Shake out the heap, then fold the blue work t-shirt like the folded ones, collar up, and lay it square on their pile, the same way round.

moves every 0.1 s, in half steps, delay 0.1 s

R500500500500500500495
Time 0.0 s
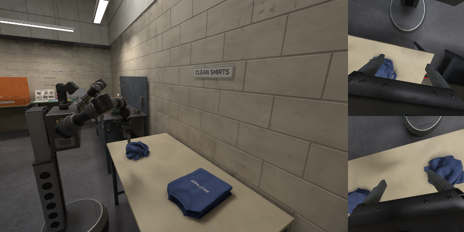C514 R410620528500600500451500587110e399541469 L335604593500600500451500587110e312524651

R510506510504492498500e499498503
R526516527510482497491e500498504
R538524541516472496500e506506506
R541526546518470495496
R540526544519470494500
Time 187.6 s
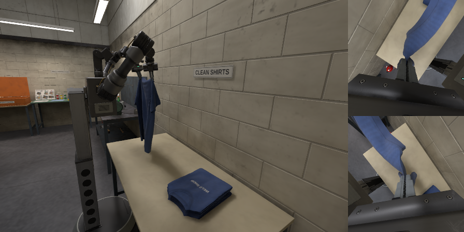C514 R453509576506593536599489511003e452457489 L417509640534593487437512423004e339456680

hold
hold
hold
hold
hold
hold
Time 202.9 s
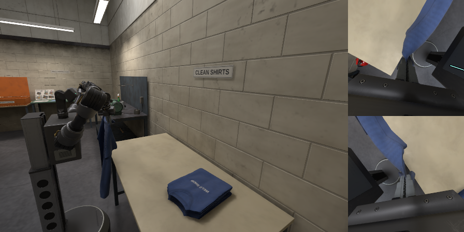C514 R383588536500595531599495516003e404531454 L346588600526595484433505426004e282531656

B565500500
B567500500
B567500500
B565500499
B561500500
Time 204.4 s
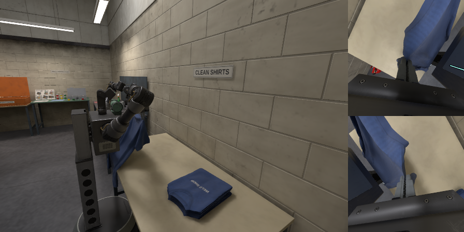C514 R434588566500595531599496515003e453531483 L398588630526595484433505426004e331531685

hold
hold
hold
hold
hold
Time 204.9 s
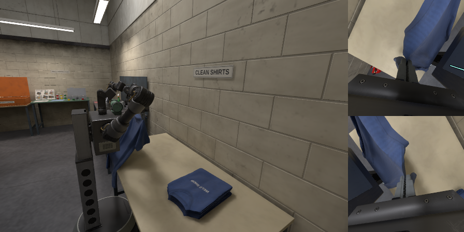C514 R434588566499595531599496515003e453531483 L398589631525595484433505426004e331531685

hold
hold
hold
hold
hold
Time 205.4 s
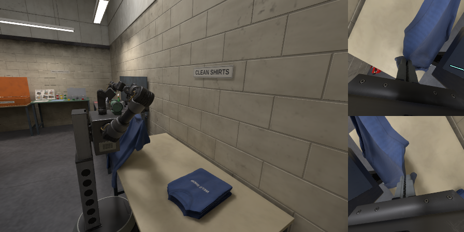C514 R434588566499595531599496515003e453531483 L398589631525595484433505426004e331531685

hold
hold
hold
hold
hold
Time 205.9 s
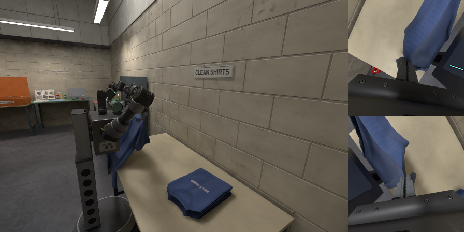C514 R434589566499595530599496515003e453531483 L398589631525595484433505426004e331531685

hold
hold
hold
hold
hold
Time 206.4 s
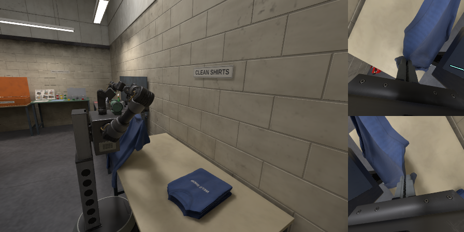C514 R434589566499595530599496515003e453531483 L398589631525595484433505426004e331531685

hold
hold
hold
hold
hold
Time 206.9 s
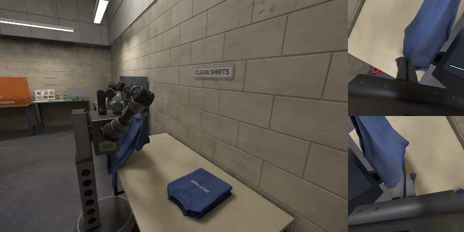C514 R434589566499595530599496515003e453531483 L398589631525595484433505426004e331531685

hold
hold
hold
hold
hold
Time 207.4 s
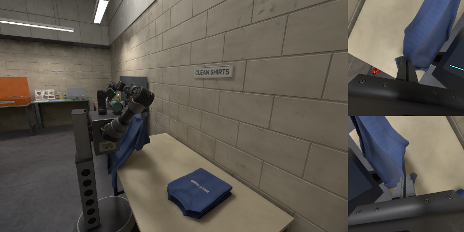C514 R434589566499595530599496515003e453531483 L398589631525595484433505426004e331531685

hold
hold
hold
hold
hold
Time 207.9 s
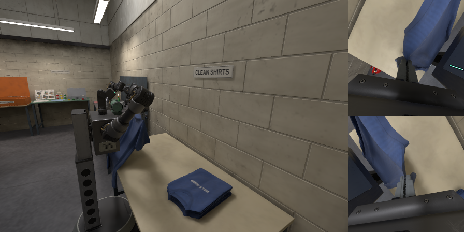C514 R434589566499595530599496515003e453531483 L398589631525595484433505426004e331531685

hold
hold
hold
hold
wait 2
R532516517497498495500 L532514517505502502500
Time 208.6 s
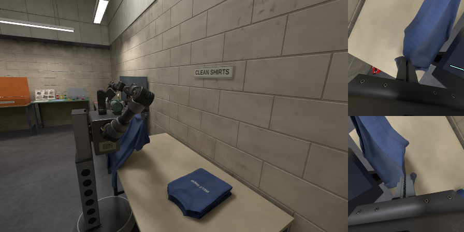C514 R434589566499595530599496515003e453531483 L398589631525595484433505426004e331531685

R564530533493496492500 L563530536510504501500
R587542546490494490500 L586544549513506502500
R592544547490494490500 L590546551514506501500
R588546548492494489500e519506563 L585544547515506503500e571500479
R583544543491494487500 L580542545516506500500e571500475
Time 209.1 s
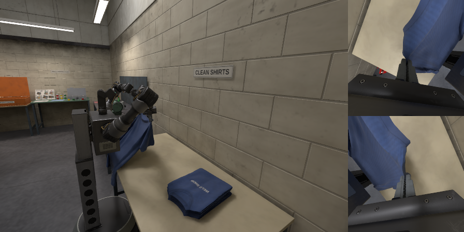C514 R453598576505597524597490520003e458533496 L416598641523597492430510430004e347531682

R582544542491494487500 L579542544516506500500
R583546543491494487500 L582546546516506500500
R585548547491494487500 L583548548517504502500
R584548545491494487500 L583550548517504502500
R581546544491496487500 L581548544514504501500
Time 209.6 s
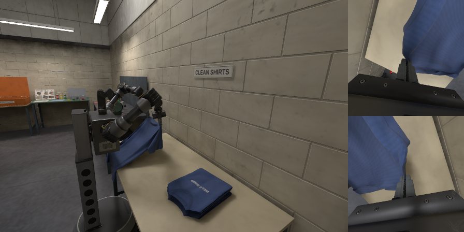C514 R473609586513598516595483527003e462536513 L436609652520598504426518435004e365534676

R580548545491496487500 L580548545514504501500
R578552546491496487500 L579550544516506500500
R575556545491496487500 L576556543517506502500
R570560539494498489500e507534562 L567562539513502499500e562536471
R558564532497500490500 L558564534509500500500
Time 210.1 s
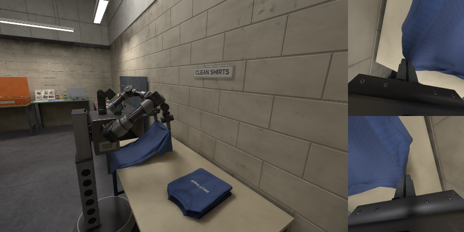C514 R491622597521597508592477531003e464544531 L454622662518597514423523440004e383542669

R548566526501502493500 L548566529505498497500
R540570524502504495500 L542568523503498496500
R538572523504506498500 L537572521502496495500
R534574520505506497500 L534576520502496495500
R533574518505506497500 L533576518502496495500
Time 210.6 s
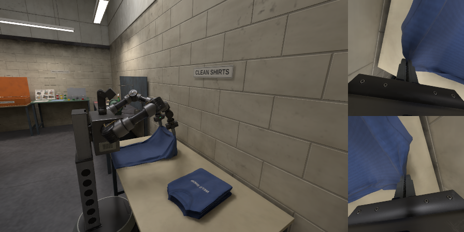C514 R502639603525596509593474527003e469556539 L465640668520596517425526439004e392554669

R531576515503506496500 L530576518500496496500
R530574518504506498500 L532572517500496496500
R531572519505508497500 L530572518500496496500e529566507
R530568518506508499500 L529566516500496496500e526566506
R528560514505508502500 L527560515498496496500
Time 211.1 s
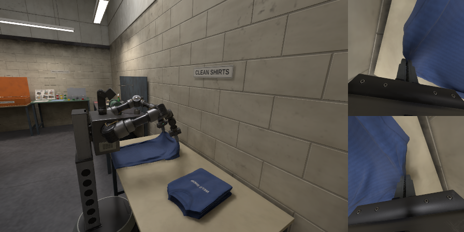C514 R509658607527596510594472521003e473569545 L472658672522596517428528436004e399570670

R526556513505508502500 L527556515498494496500
R524554514505510502500 L527554515496494497500
R527554515508512502500 L525554516495494496500
R527554515508512502500 L527554515495496496500
R526550513506512503500 L524550514495496496500
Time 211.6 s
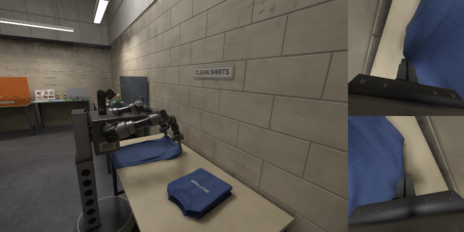C514 R516671611525596513596473511003e474582549 L479671676524596515432528432004e404582668

R521542514504510503500 L522542511496494497500e517556489
R519534510504510503500e498546517 L517536511496494500500
R515530510502508504500 L516532507496494502500
R512520505501506502500 L513518507
L505508502
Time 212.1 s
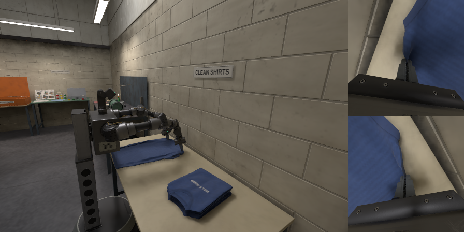C514 R520680613523596513597476503003e473592554 L483680678523596513435525428004e408593664

hold
hold
hold
hold
R504498503500500500523 L504498503500500500522
